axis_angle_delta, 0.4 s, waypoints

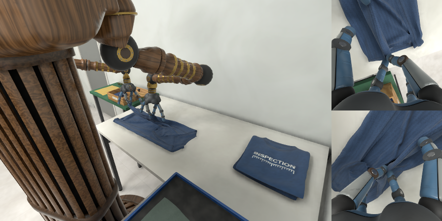R 570 -90 86, -13 9 -99, 93 -34 -15, 0, tips 0 -9 182, 115 0 177, 1 9 183, -116 0 177. L 687 158 113, -15 -3 -99, -99 2 15, 0, tips 0 12 181, 116 0 177, -2 -6 182, -116 0 177. Base. Camera -422 -579 694, 83 31 -47, 31 -95 -8

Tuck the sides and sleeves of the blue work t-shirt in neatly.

right position: -1.8 1.0 -1.6; rotation: 0.33 0.94 0.02 3.4; gripper: 0.1; thumb: 0.0 3.0 -2.0; index: 0.0 0.0 0.0; middle: -0.1 -4.4 -3.0; ring: -0.1 0.0 -0.1
left position: -2.5 1.3 -3.0; rotation: 0.05 0.99 -0.13 3.9; gripper: 0.0; thumb: 0.0 -2.9 -2.0; index: 0.0 0.0 0.0; middle: 0.2 4.0 -2.8; ring: -0.1 0.0 0.0
base: 0.0 0.0 0.0
